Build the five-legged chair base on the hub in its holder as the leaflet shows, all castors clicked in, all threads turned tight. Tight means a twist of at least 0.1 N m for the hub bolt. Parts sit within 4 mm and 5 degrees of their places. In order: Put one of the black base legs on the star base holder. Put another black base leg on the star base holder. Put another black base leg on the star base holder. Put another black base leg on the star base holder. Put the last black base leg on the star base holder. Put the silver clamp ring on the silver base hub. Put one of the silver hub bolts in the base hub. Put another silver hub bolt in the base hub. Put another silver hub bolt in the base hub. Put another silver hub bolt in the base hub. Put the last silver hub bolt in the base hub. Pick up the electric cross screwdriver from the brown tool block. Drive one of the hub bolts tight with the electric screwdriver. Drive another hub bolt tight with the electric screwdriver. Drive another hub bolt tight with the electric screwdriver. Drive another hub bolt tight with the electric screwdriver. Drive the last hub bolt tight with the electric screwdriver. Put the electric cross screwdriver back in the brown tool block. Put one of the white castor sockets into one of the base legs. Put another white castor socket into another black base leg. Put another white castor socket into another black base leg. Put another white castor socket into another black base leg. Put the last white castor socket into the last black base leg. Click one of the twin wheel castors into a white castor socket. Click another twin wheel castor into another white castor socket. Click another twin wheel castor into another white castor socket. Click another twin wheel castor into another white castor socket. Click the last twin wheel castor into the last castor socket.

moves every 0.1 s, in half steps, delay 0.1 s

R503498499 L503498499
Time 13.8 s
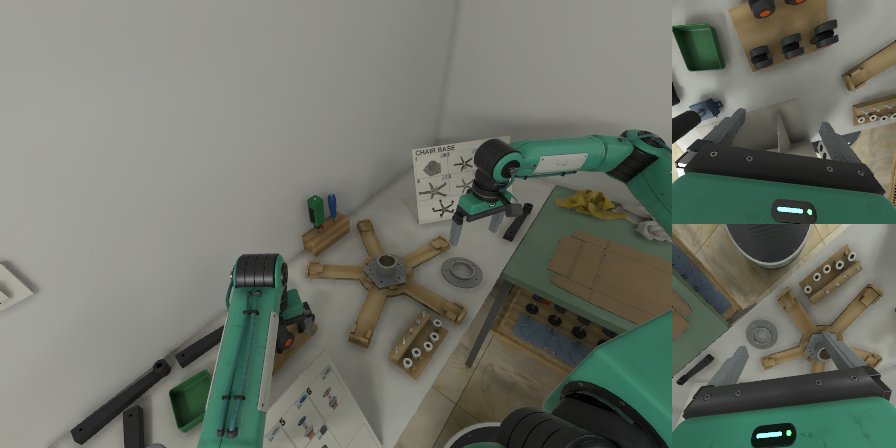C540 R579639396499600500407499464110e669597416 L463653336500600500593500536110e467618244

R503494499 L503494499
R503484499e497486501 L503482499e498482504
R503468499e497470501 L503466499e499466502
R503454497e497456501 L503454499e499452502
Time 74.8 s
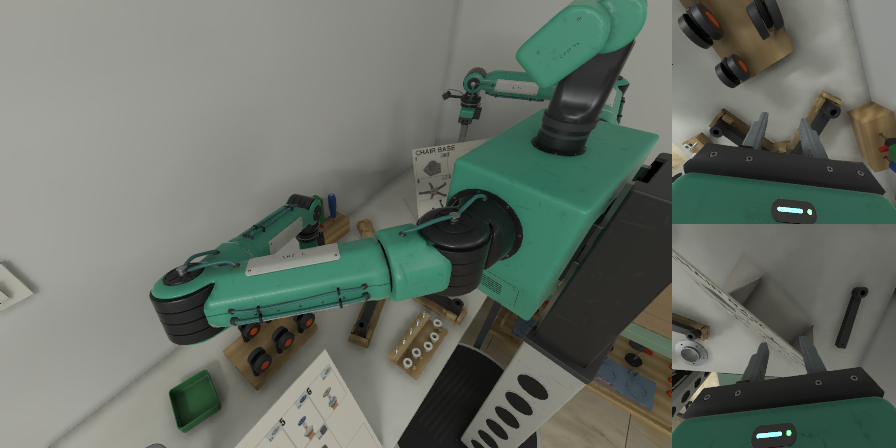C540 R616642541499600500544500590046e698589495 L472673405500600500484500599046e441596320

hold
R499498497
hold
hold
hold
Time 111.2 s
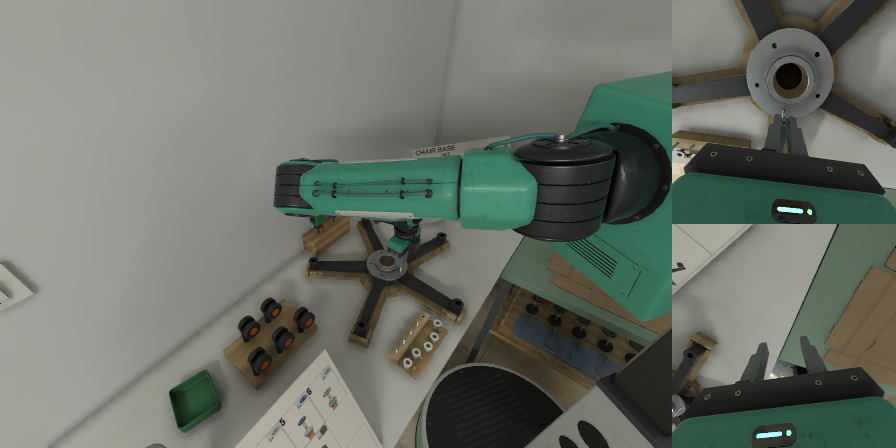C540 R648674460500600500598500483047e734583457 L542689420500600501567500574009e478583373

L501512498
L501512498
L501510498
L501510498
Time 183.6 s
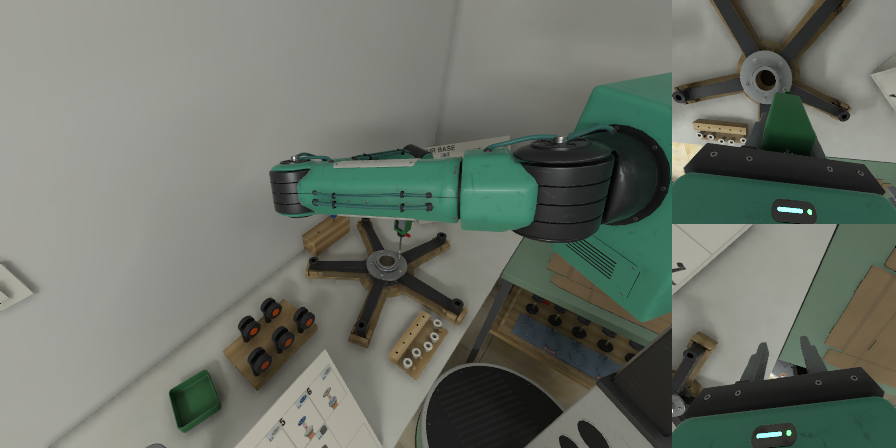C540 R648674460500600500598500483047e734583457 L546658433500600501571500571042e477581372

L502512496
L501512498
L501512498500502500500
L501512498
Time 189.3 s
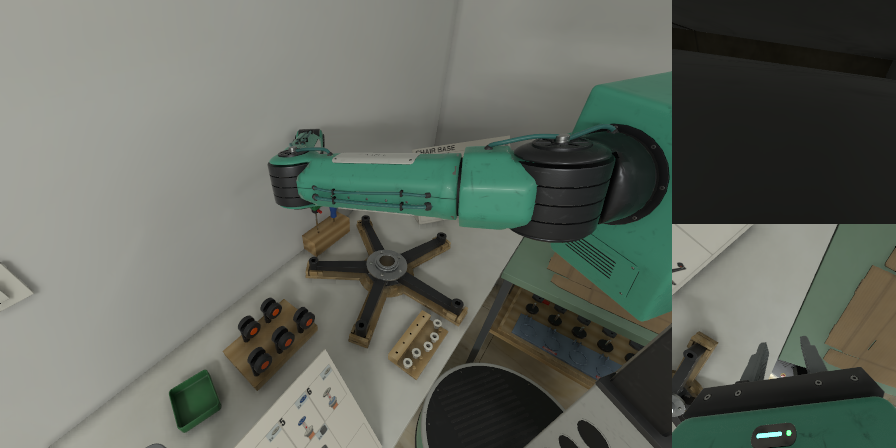C540 R648674460500600500598500483047e734583457 L475657466500600501570500571042e478578375

hold
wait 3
L503494497
hold
hold
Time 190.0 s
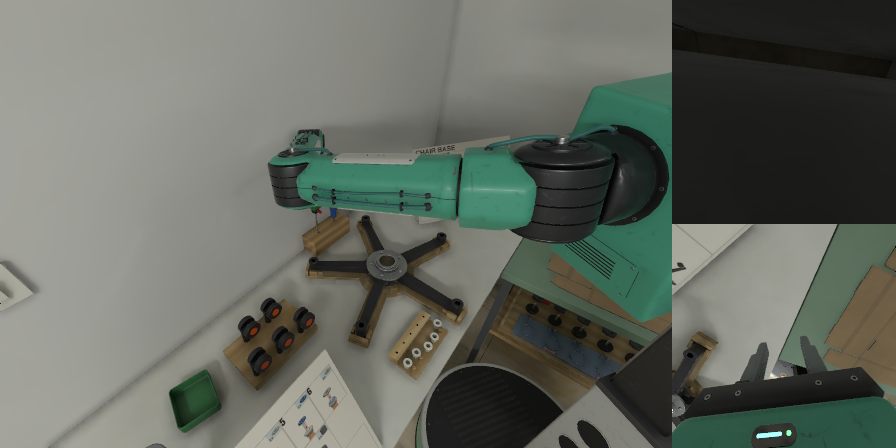C540 R648674460500600500598500483047e734583457 L475657466500600501570500571042e478578375

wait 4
L505504498
L505512498
L505520498
L503524499
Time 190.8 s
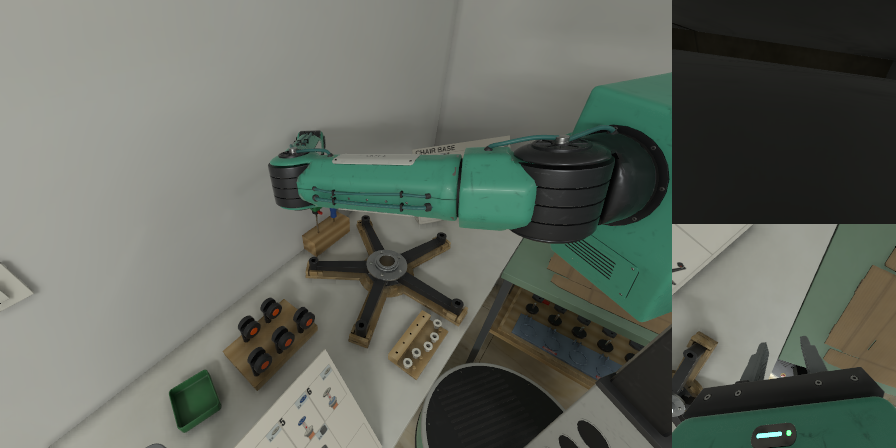C540 R648674460500600500598500483047e734583457 L475659466500600501570500571042e478578375

L503534499
L502542496
L503544497
L503540499
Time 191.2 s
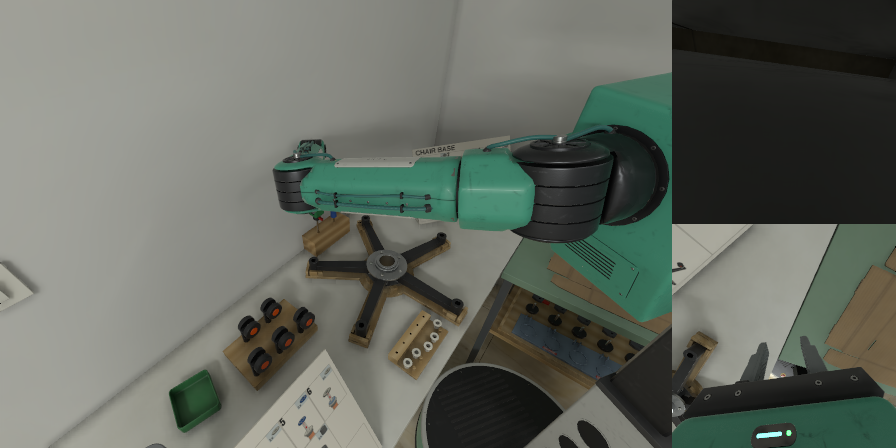C540 R648674460500600500598500483047e734583457 L475666466500600501570500571042e479582376

L503532499
L501522498
L503508497
hold
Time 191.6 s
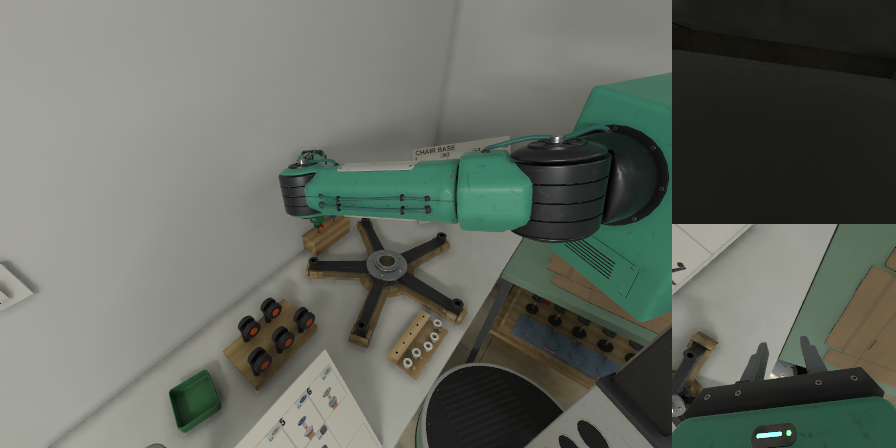C540 R648674460500600500598500483047e734583457 L475674466500600501570500571042e481586378

hold
hold
hold
L501496498498500499520
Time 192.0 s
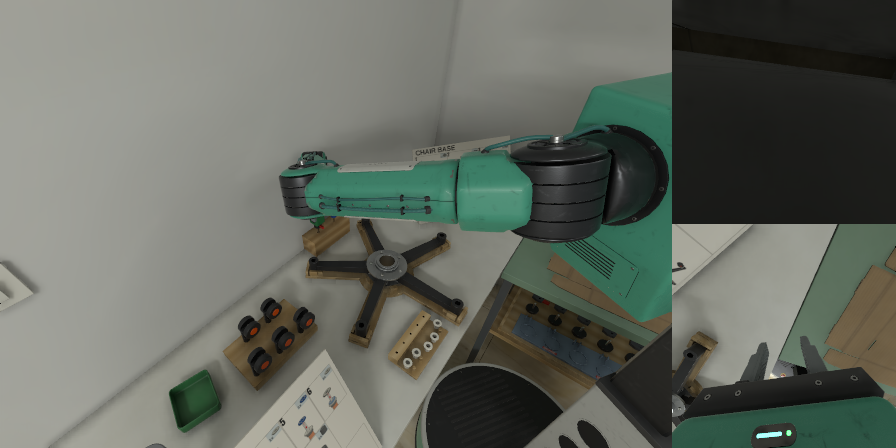C540 R648674460500600500598500483047e734583457 L475675466499600501570500571042e481586377

hold
hold
hold
hold
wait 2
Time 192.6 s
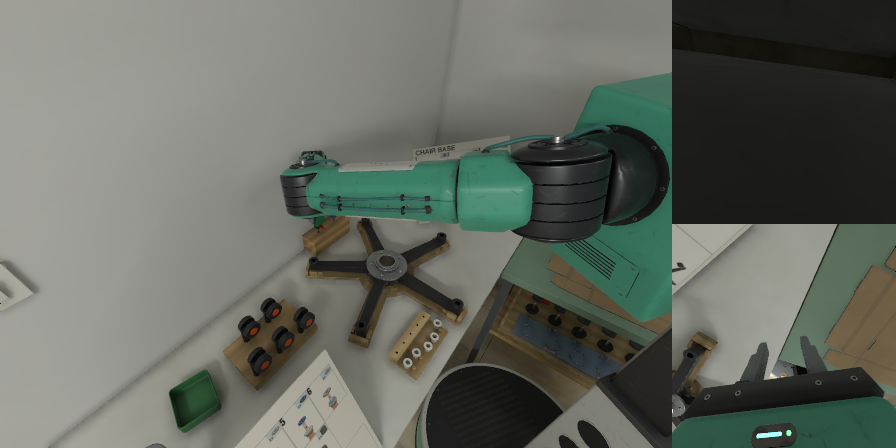C540 R648674460500600500598500483047e734583457 L475674466500600500570500571062e481586378

L503468497e496482498
L503434499e490466494
L501404498e485456490
L505402493e485460483
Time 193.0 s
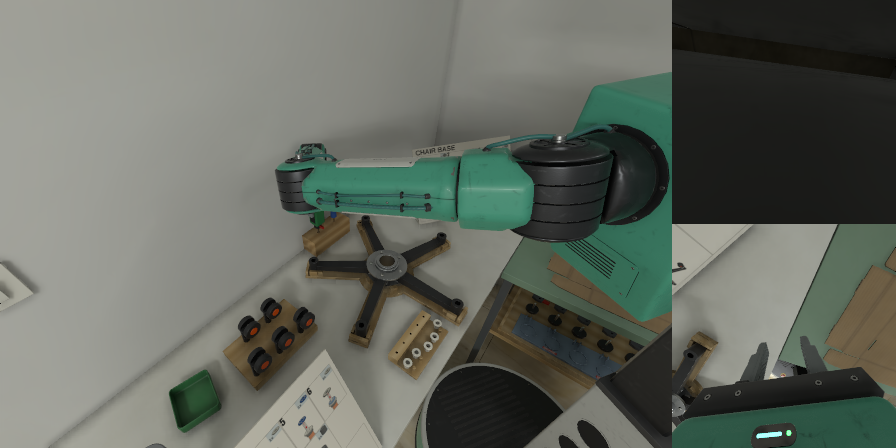C540 R648674460500600500598500483047e734583457 L475666466500600501570500571062e480583377

L522434479501502498500e484472476
L543480459501502498495
L566522432500504500500
L582540415500504500495
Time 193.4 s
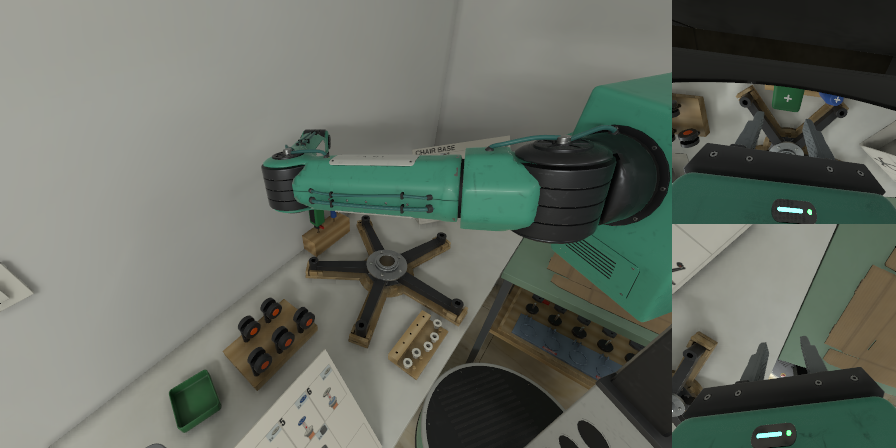C540 R648674460500600500598500483047e734583457 L481656461500600501571499570057e476576370

L590548407498504499500
L591548408498504499497e489510457
L591550409500506500500e493508465
L591550408500506500497
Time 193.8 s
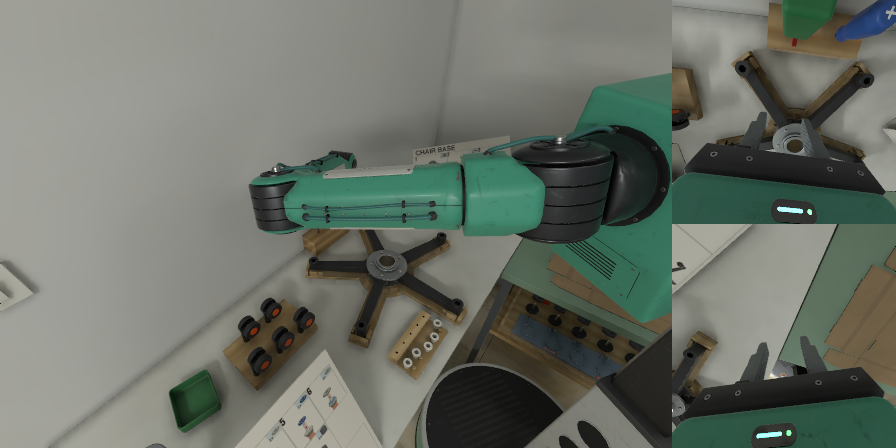C540 R648674460500600500598500483047e734583457 L499666442500600501573500568050e472579359

L592548406499506497500
L591546408499504497497
L592546406498504499500
L594542406500504500496
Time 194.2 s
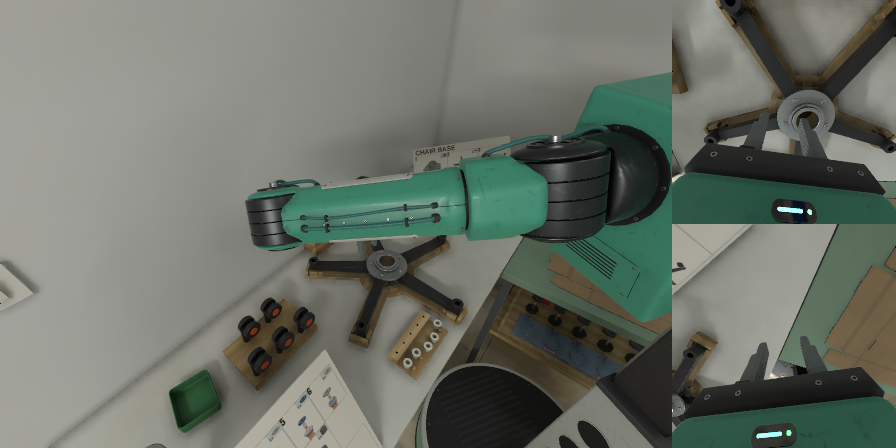C540 R648674460500600500598500483047e734583457 L518676423500600501576500565044e471582351

L594542406500506500500e505528493
L592540406501506498497e509530499
L592540406499504497500e512538503
L593540404498504499497e516548504
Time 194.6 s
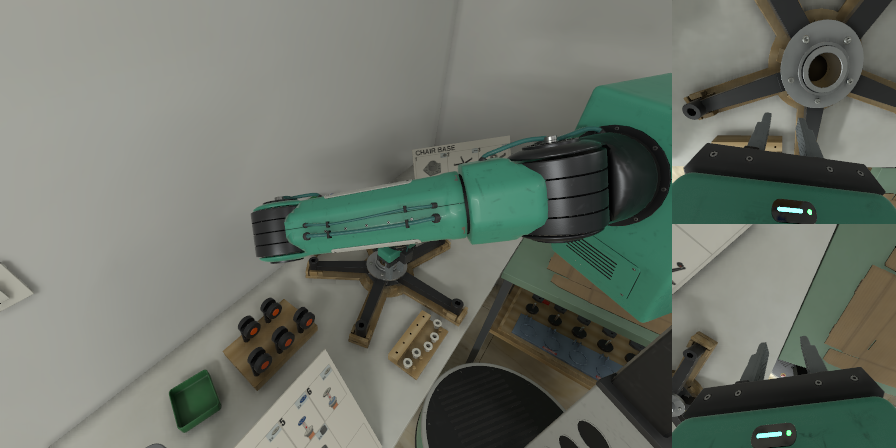C540 R648674460500600500598500483047e734583457 L537685403501600501578499562037e472588349

L593540404500506500500e520556508
L591538408500506500497
L581538418
L563534435500502500500
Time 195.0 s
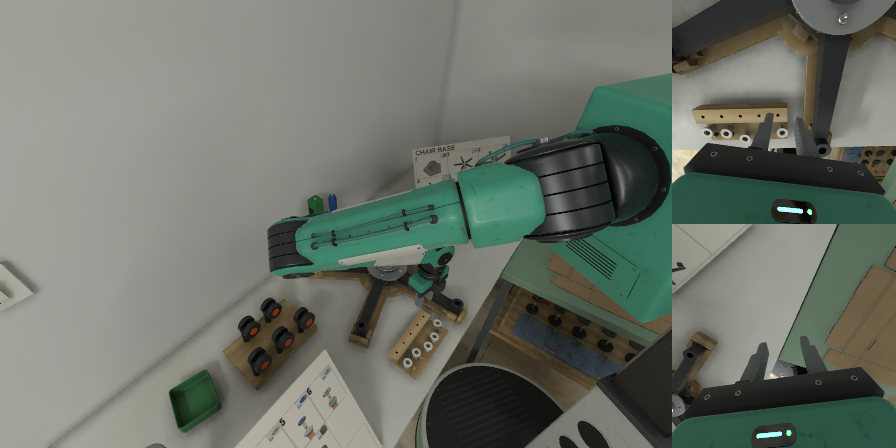C540 R648674460500600500598500483047e734584457 L555694384501600500580499560031e476599350

L542532454
L526526474500502500500
L511516489
hold
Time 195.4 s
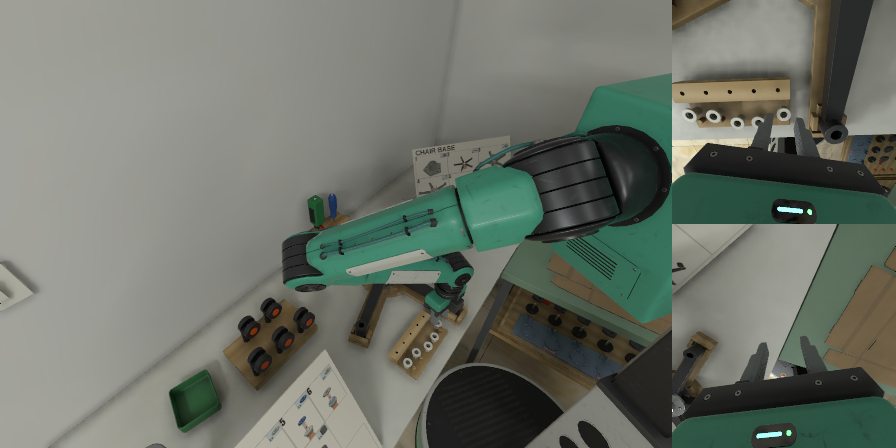C540 R648674460500600500598500483047e734583457 L563700376501600500581499559031e481609350

hold
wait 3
L498500499
hold
hold
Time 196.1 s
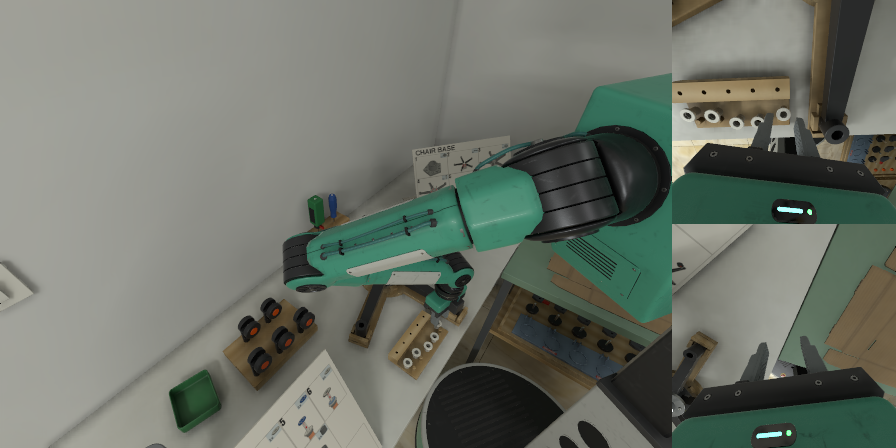C540 R648674460500600500598500483047e734584457 L563700376501600500581499559031e481609350

hold
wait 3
L501512498
L501526498e505506509
L501526498
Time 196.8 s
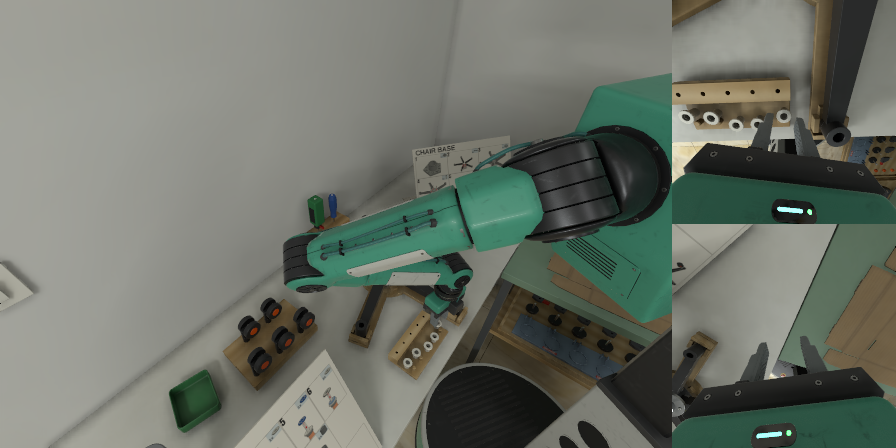C540 R648674460500600500598500483047e734583457 L563702376501600500581499559031e481609350

L501516498
hold
hold
L501498498500500500469
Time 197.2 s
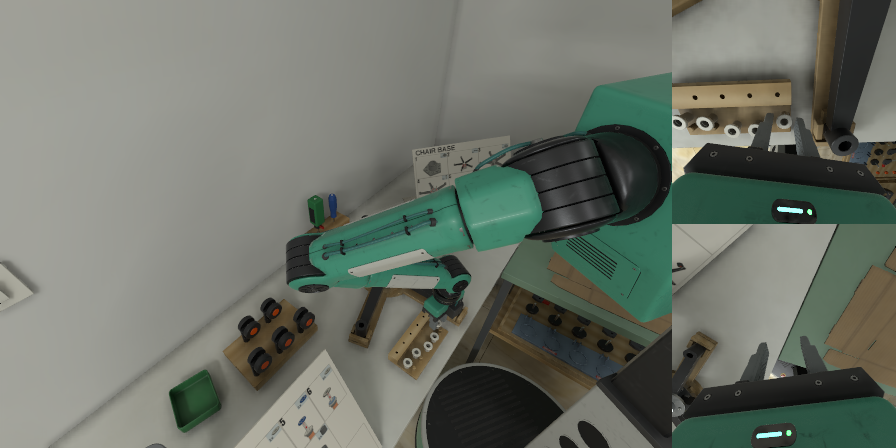C540 R648674460500600500598500483047e734583457 L563705376501600500581499559031e482611351

hold
hold
L501500498
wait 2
L501480498
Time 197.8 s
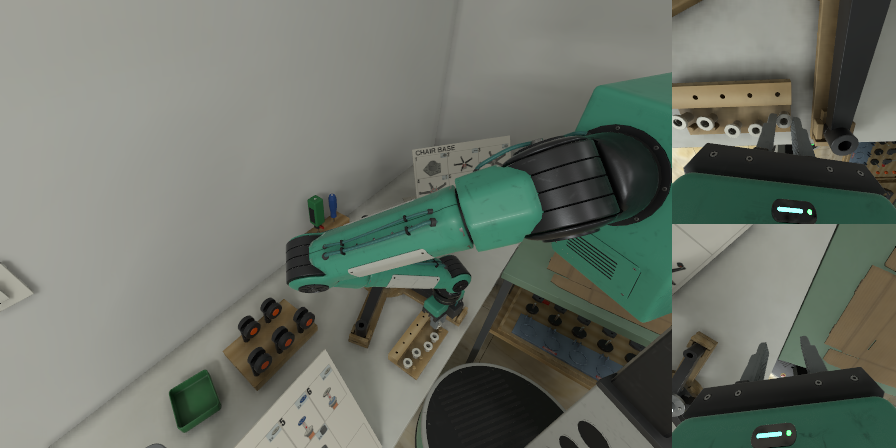C540 R648674460500600500598500483047e734583457 L563705376501600500581499559022e482611351

L503456503
L507434525501500498500
L514428551502500496500e492474531
L524440585505500493500e503482555
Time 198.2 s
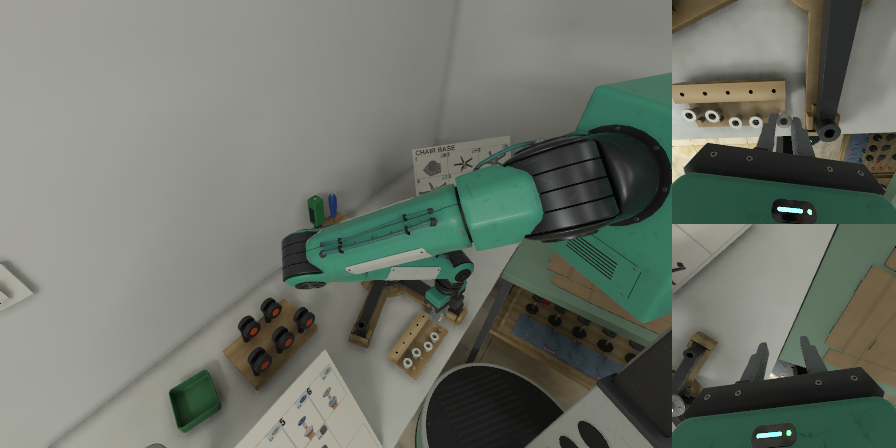C540 R648674460500600500598500483047e734583457 L564696380502600501581498559022e481608351

L531462610505500493500e515494569
L535480622506500491500e526502575
L535490626507500492500e530504575
L533496626508500490500e534506572
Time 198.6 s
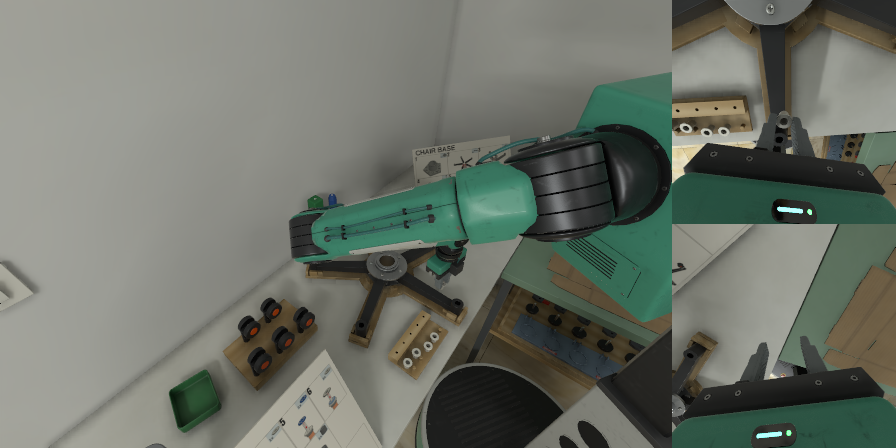C540 R648674460500600500598500483047e734583457 L570689402507600504581492559022e483606364

L534496624508500490500e537506569
L533496626508500490500e539506568
L535496626507500492500e544506567
L535498626507500492500e548506567
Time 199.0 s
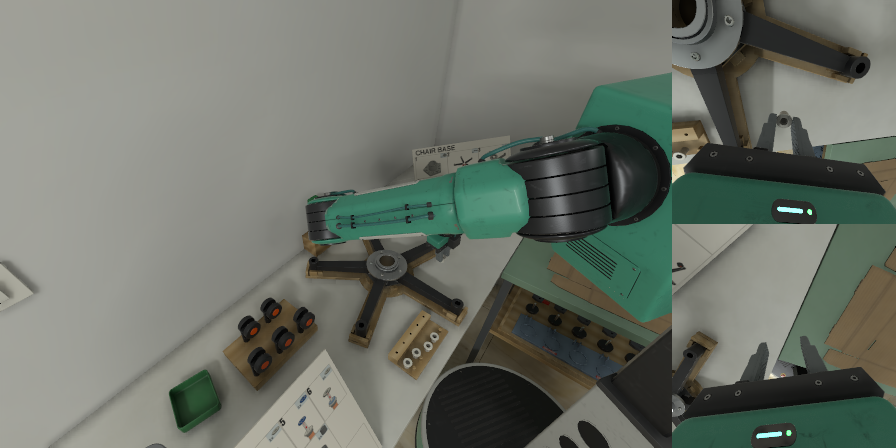C540 R648674460500600500598500483047e734583457 L577688429513599509580484558022e491607379

L535500622507500492500e550506563
L527502608507500492500e545504553
L522502589507500494500
L515506560504500495500
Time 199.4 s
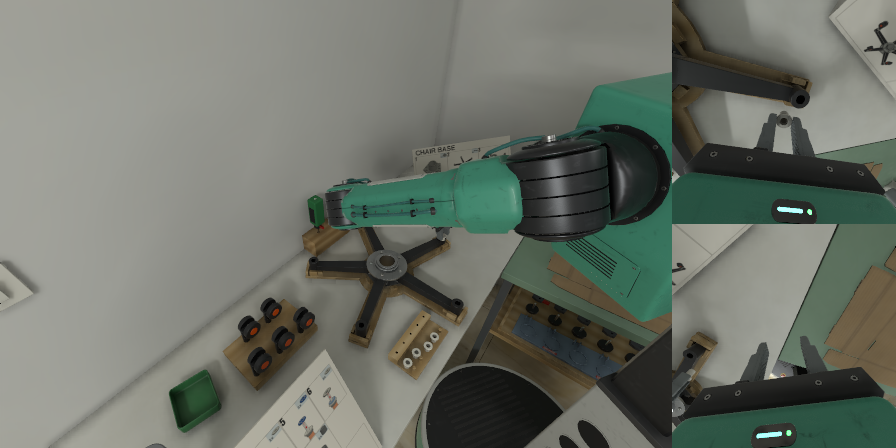C540 R648674460500600500598500483047e734583457 L584689453518597513579478557022e501608392

L510510534503500497500
L503508514
hold
hold
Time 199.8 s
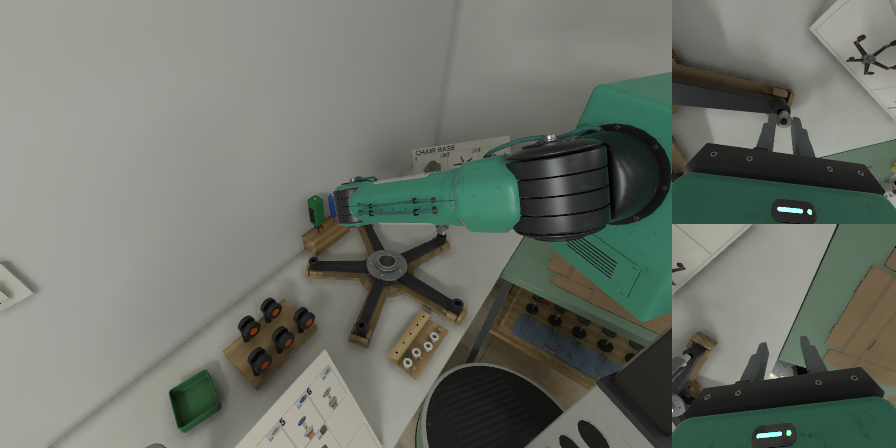C540 R648674460500600500598500483047e734583457 L586690460520597514579475557022e505609395

hold
hold
hold
L500500496
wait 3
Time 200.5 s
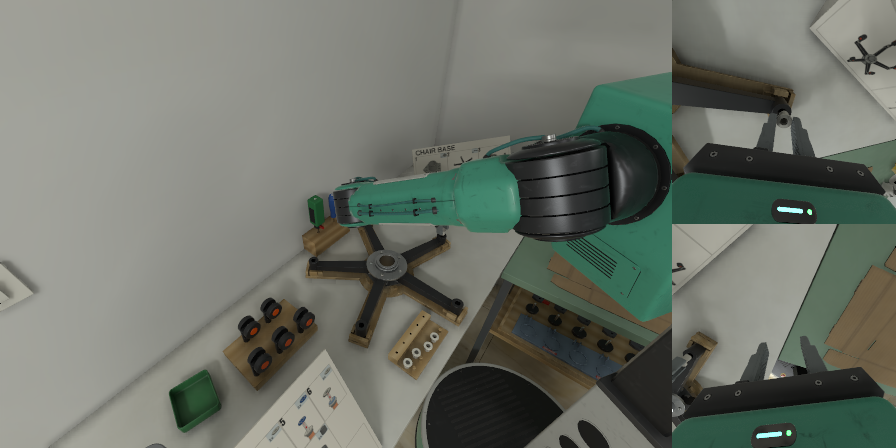C540 R648674460500600500598500483047e734583457 L586691460520597514579475557022e505610395

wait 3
L501500498
L501504498501500498500
L499508497503500499500
L496506494503500499500
L494500493
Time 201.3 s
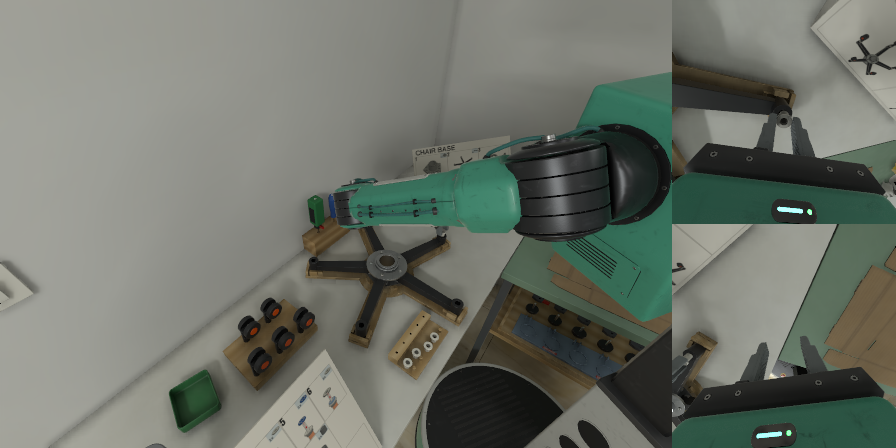C540 R648674460500600500598500483047e734583457 L586692460521597515578475557022e505610395

L494500493499500502500
L496500494496500505500
L498502495490500513500
L499504497486500518500
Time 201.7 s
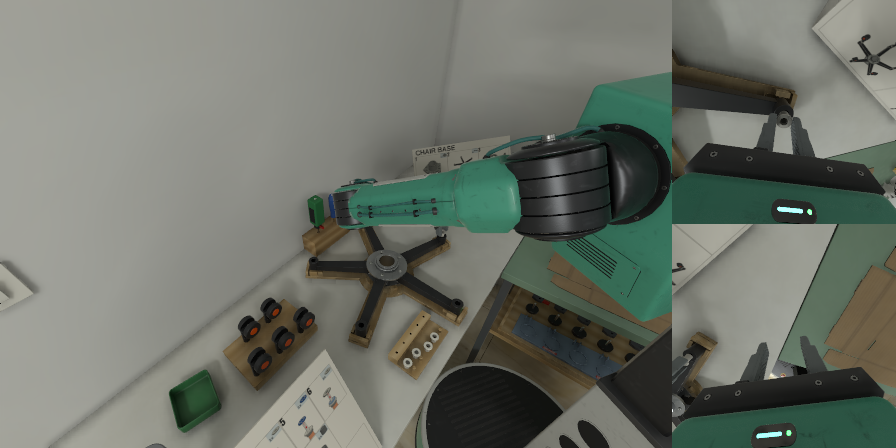C540 R648674460500600500598500483047e734583457 L585692460519597514579476557022e505610394

L501506498486500518500
L501508498487500516500
L501508498490500515500
L501508498491500511500
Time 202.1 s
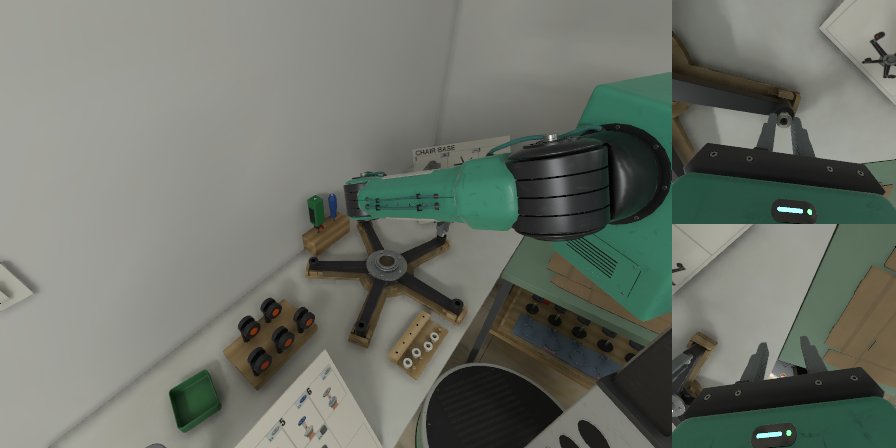C540 R648674460500600500598500483047e734583457 L586693460507600505581491558022e511610401

L501508498492500510500
L501508498e517498516
L501510498
L499508497
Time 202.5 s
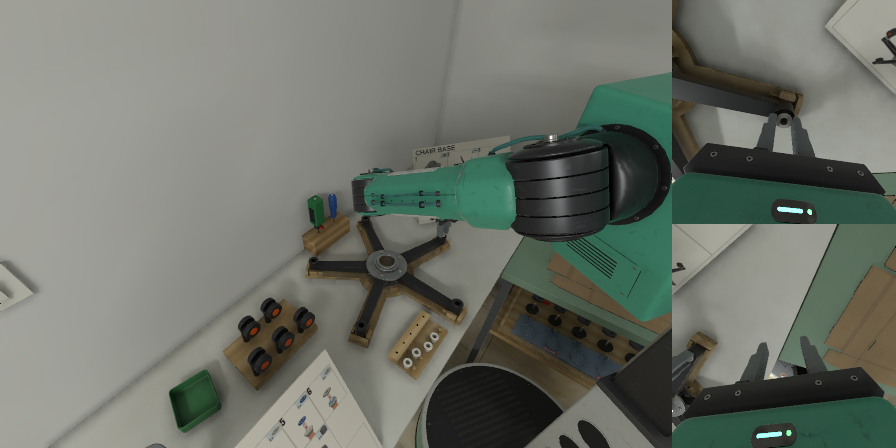C540 R648674460500600500598500483047e734583457 L586695460501600501581498559022e516609404

hold
hold
L501498498500500500510
L501498498500500500509
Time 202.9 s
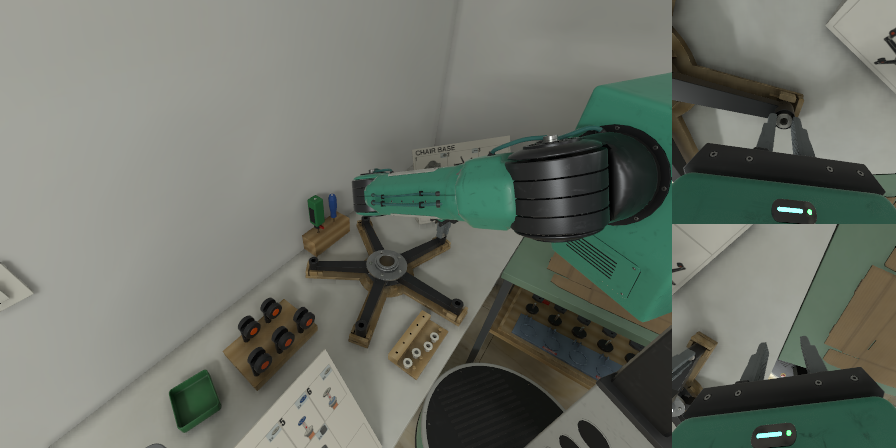C540 R648674460500600500598500483047e734583457 L586696460502600501581498558022e516610405

hold
hold
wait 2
L495486485500504500500
L491474468500512500500
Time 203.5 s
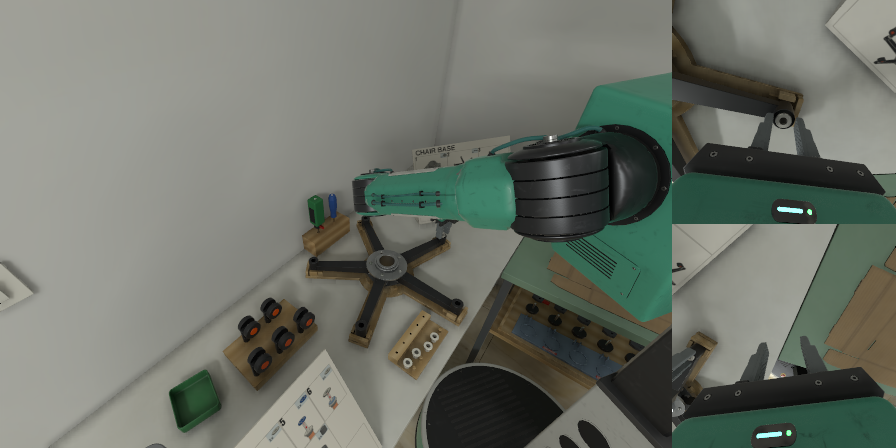C540 R648674460500600500598500483047e734583457 L586696460502600501581498558031e516610405

L479474433500524500500
L471480402500536500500e440480461
L465486378500544500500e431478451
L462488370500548500500e431476446
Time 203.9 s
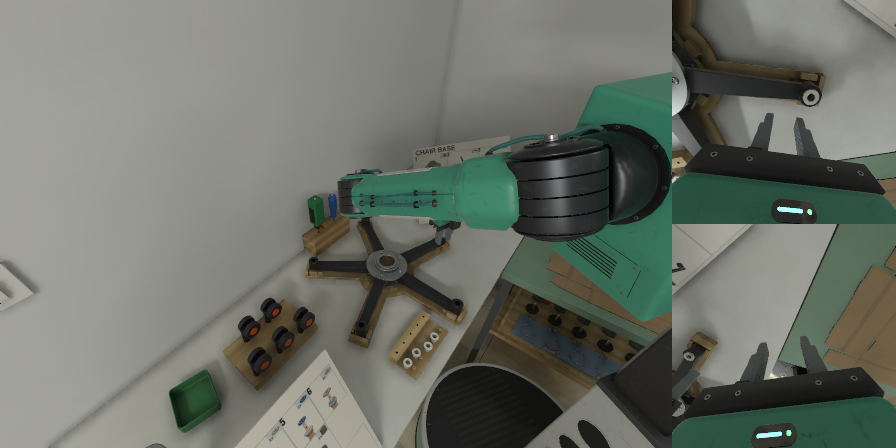C540 R648674460500600500598500483047e734583457 L582691445501600501591498541031e507607399

L462494366500550500500e435480441
L462496366499552502500e440480439
L462502364497552501500e448482438
L462506364497550501500e450484437
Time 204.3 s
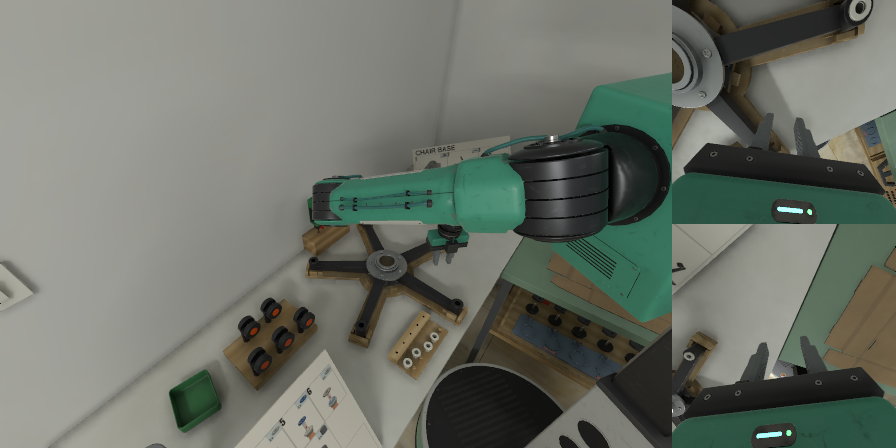C540 R648674460500600500598500483047e734583457 L574690418501600501600499506031e494602387

L462510364498550499500e455486434
L462514366500550500500e458486433
L462518366500550500500e465488432
L464520371499548502500e470494430
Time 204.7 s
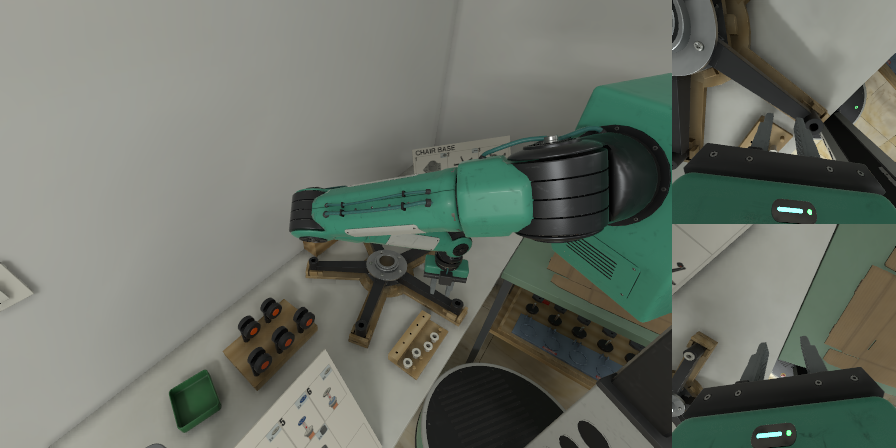C540 R648674460500600500598500483047e734583457 L566693390501600500596499470031e484599373

L469522386499542502500e475506419
L475522408500534500500e482512417
L483524435500524500500e488514433
L489524463500514500500e496512462
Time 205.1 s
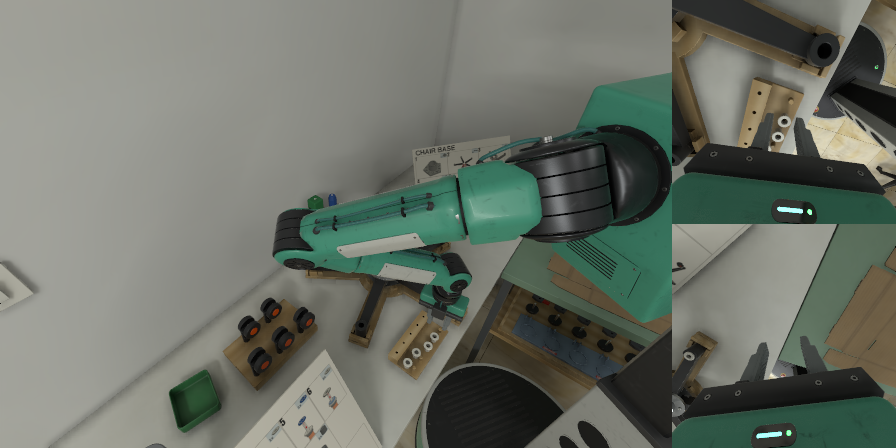C540 R648674460500600500598500483047e734583457 L559698368501600500583499445031e478600357

L495516485e502508486
hold
hold
hold
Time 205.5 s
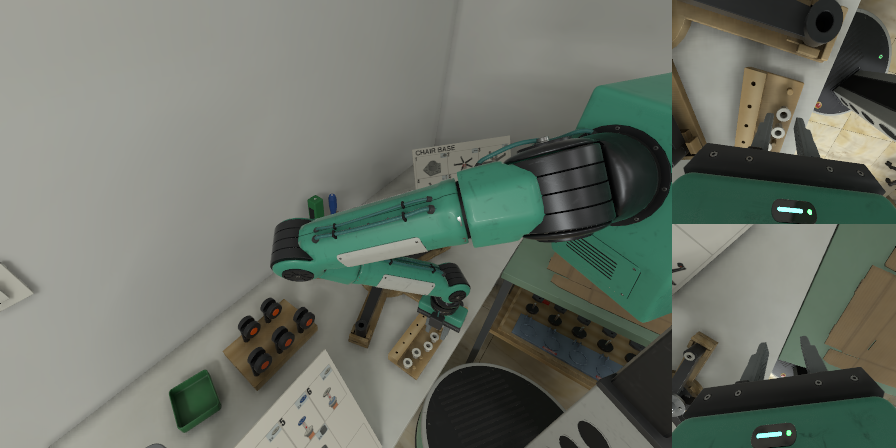C540 R648674460500600500598500483047e734583457 L558701366501600500581499441031e478601351

L501498498
hold
hold
L502498501
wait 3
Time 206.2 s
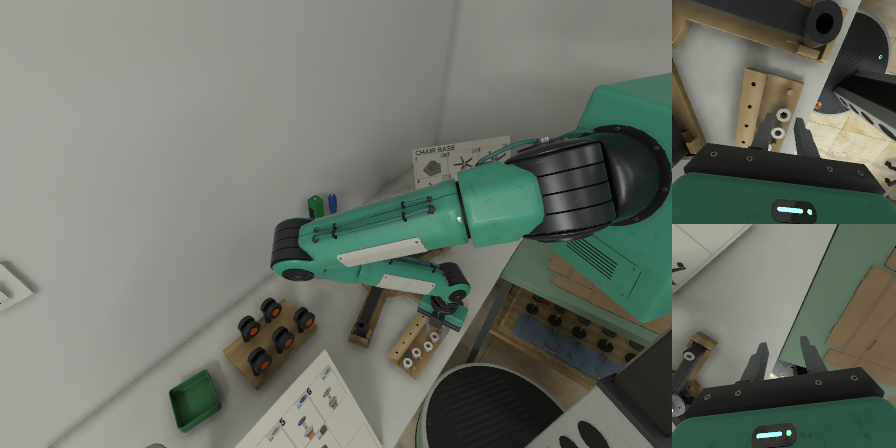C540 R648674460500600500598500483047e734583457 L558700366501600500581499442031e478601351

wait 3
L501514498
L501526498499500502500
L501526498
L499516497
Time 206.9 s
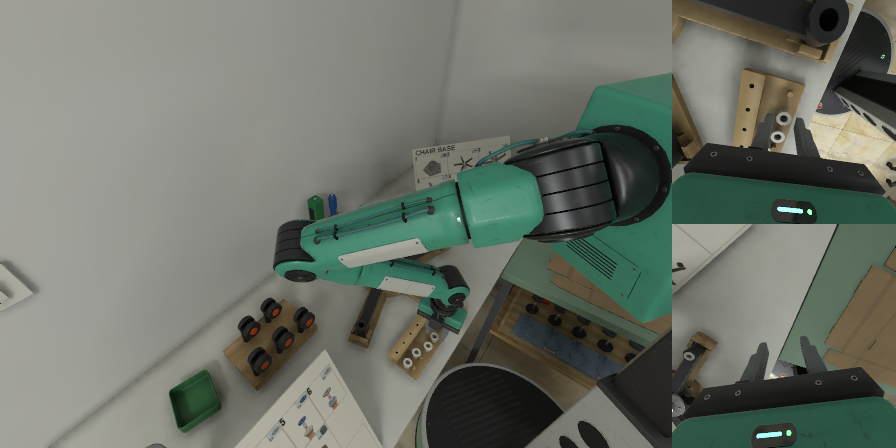C540 R648674460500600500598500483047e734583457 L558704366500600500581500442031e478603352

hold
L501502498
hold
L501498498500502500469
L501498498
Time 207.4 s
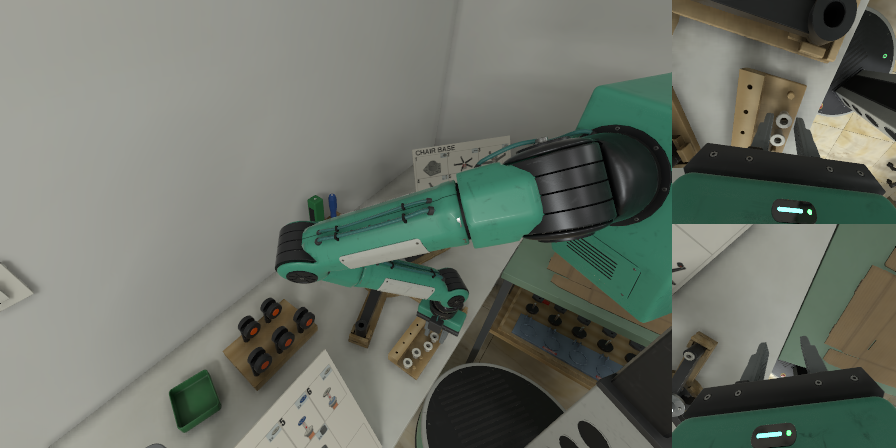C540 R648674460500600500598500483047e734583457 L558706366500600500581500442031e479604352

hold
hold
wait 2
L501482498
L506462502
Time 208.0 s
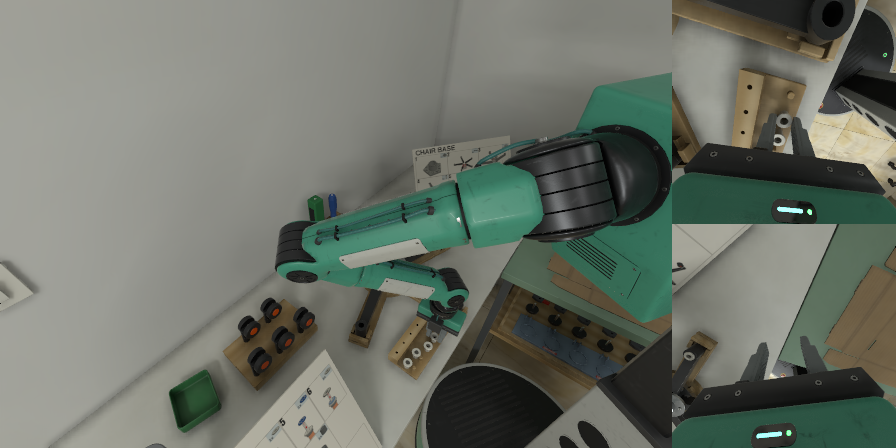C540 R648674460500600500598500483047e734583457 L558705366500600500581500441022e479604352

L520448521496500494500
L539444542492500488500e502480544
L559450563487500484500e512486572
L570460573486500481500e523494583
